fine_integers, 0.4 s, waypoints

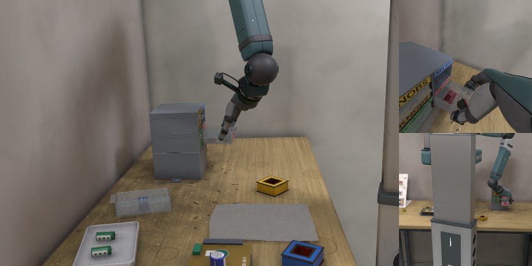R 371 -234 99, 43 14 -89, 29 -96 -1, 53, tips 16 11 125, 21 79 126, 4 79 125. Base. Camera -73 813 386, 43 -87 -24, -90 -43 -6
37054,-23400,9938,-29535,-4378,-7052,5256,1573,1110,12464,2067,7857,12556,399,7875,12484,0,0,0

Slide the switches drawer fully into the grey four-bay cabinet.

38593,-22943,9986,-29393,-4376,-7677,5006,1560,1156,12465,2066,7861,12560,399,7878,12484,1,0,-4
